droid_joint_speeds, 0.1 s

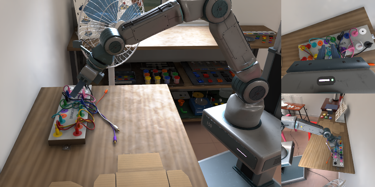R joints 17 29 7 84 -13 32 29, 727 -156 92, 57 -18 -80, -48 -87 -14, 19. Torso joints 302. Camera 869 646 545, -38 -78 -50, -90 43 2

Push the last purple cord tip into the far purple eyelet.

[-0.06, 0.14, 0.04, -0.51, 0.82, 1.22, 1.06, 0.83, 0.000]
